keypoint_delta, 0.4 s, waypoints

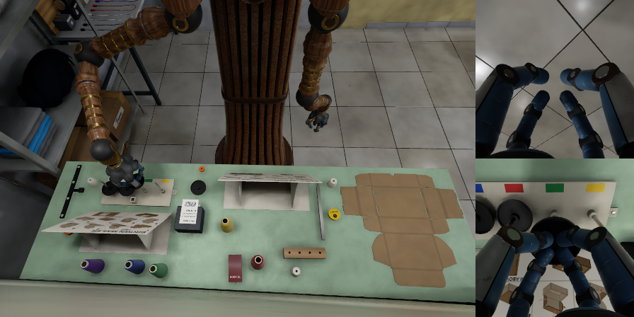R -532 1058 452, 0 100 0, 67 0 -74, 12, tips 0 -16 177, 16 0 177, 0 15 176, -15 0 176. L 487 1550 1059, 0 100 0, -100 0 6, 30, tips 0 24 178, 25 0 179, 0 -25 179, -25 0 179. Base. Camera 1975, -4 89 46, 100 5 0

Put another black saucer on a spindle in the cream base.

R500545501509499491494499509t500521487i468499477m500470479r530499479 L501500500495500500504500499t500501500i500500500r500500500 B500499500
